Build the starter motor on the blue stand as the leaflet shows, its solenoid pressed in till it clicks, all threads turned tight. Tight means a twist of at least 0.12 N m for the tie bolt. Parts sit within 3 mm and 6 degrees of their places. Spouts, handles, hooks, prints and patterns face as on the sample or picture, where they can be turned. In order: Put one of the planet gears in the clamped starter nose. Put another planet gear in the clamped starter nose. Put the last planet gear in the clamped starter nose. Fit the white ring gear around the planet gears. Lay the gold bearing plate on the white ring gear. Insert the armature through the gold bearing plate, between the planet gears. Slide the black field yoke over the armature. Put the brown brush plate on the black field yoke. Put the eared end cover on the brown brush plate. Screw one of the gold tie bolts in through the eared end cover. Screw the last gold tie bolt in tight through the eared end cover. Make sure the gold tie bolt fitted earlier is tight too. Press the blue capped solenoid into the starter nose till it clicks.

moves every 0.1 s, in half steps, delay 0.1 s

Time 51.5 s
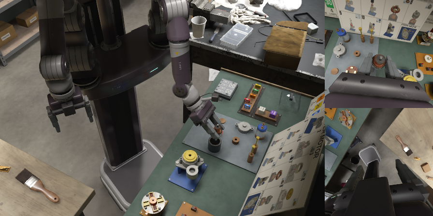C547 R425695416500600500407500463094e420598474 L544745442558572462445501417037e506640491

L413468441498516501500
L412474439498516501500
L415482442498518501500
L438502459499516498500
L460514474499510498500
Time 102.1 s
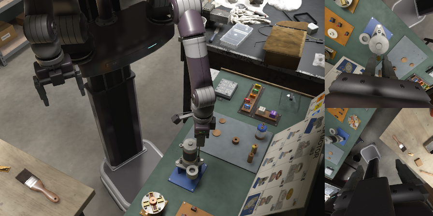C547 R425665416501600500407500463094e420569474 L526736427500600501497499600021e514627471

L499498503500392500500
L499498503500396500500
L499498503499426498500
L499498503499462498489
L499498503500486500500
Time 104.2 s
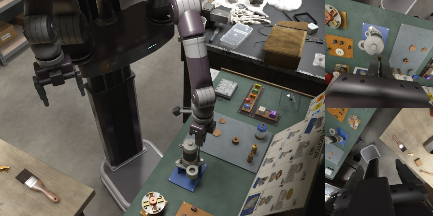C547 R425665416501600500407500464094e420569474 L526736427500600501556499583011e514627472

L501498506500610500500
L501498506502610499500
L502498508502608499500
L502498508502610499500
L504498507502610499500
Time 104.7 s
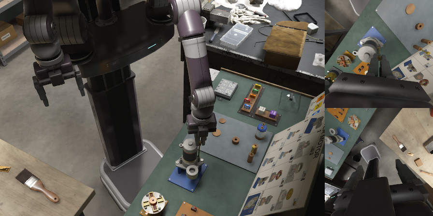C547 R424665416501600500407501464094e420569474 L526736427500600500600500498011e514627472

L504498507502610499500
L504498507500610500500
L504498507500610500500
L506498506502610499500
L506498506502610499500
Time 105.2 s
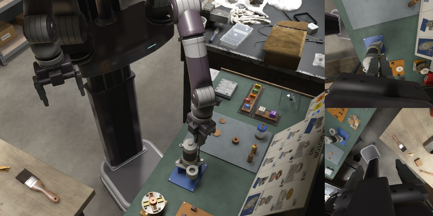C547 R424665416501600500407501463094e420569474 L525736427499600500553501415011e514627472

L506498506501610497500
L507498505499608498500
L507498505499610498500
L506498503500610500500
L506498503499610498500
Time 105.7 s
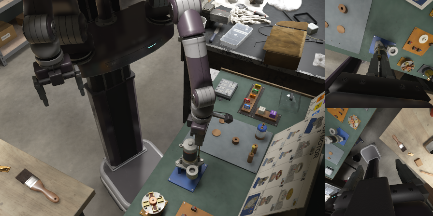C547 R424665416501600500407501463094e420569474 L525737427499600501458500409011e514627472

L506498503499604498500
L506498503499574498500
L505498502499540498510
L505498502499514498500
hold
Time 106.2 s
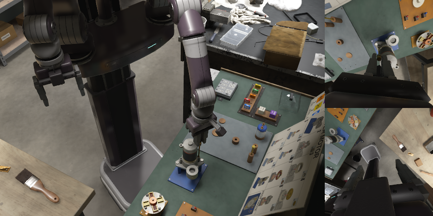C547 R424665416501600500407500463094e420569474 L526736427499600501411500454021e514627472

hold
L499498503500492500500
L497498504500456500500
L499498503500416500500
L499498503500396500500
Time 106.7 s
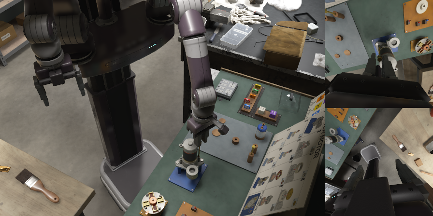C547 R425665416501600500407500464094e420569474 L526737427500600501422500437021e514627472

L501498502500392500500
L501498502500390500500
L502498504500390500500
L500498504500390500500
L499498503500390500500
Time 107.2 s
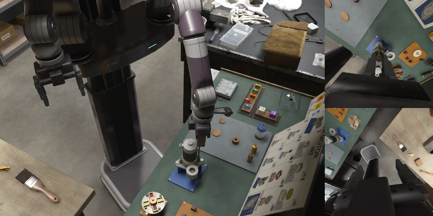C547 R425665416501600500407500463094e420569474 L526737427500600501509501400021e514627472

L499498503500390500500
L499498503500392500500
L501498502500390500500
L501498502500390500500
Re499500498 L500500504500390500500e497508504
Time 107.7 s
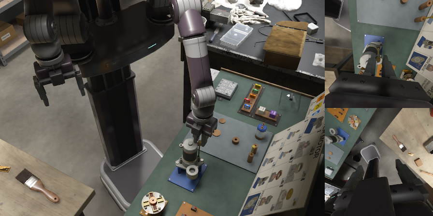C547 R425665416501600500407500463094e420569474 L526736427500600501588501453021e514627471

L500500504500390500500
L499498503500390500500
L499498503500390500500
L499498503500390500500
L501498502500390500500
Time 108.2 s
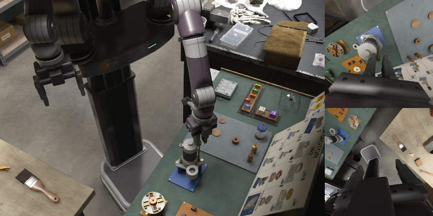C547 R425665416501600500407500463094e420569474 L526737427500600501587499549021e514628472

L501498502500392500500
L501498502500390500500
L499498503499390498500
L499498503499390498500
L499498503498390501500
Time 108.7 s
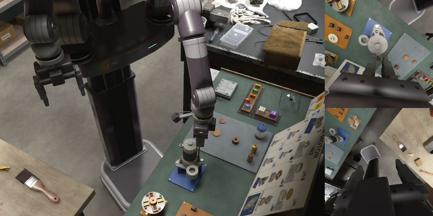C547 R425665416501600500407500463094e420569474 L526737427500600502506498600021e514628472

L502498504498390501500
L502498504500390500500
L499498503500398500500
L499498503500426500500
L499498503499460498500
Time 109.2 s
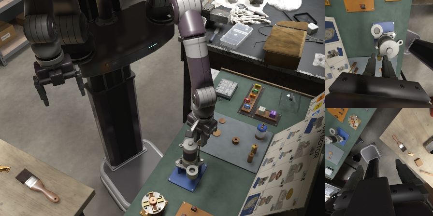C547 R425665416501600500407500463094e420569474 L526737427499600501423499563021e514627472

hold
L499498503500496500500
hold
L502498504500500500489
hold
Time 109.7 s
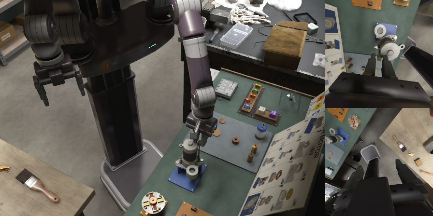C547 R425665416501600500407500463094e420569474 L526736427500600501416499554018e514627472

L501498502
L501498502500500500497
hold
hold
hold
L501498502500546500500
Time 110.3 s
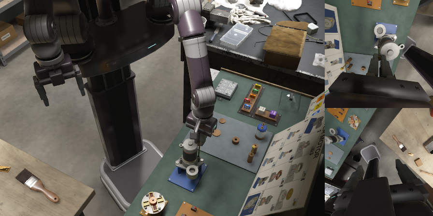C547 R425665416501600500407500463094e420569474 L526736427500600502416499554011e514627472

L501498502498590501500
L501498502498608501500
L501498502500610500500
L502498504500610500500
L500498504500608500500
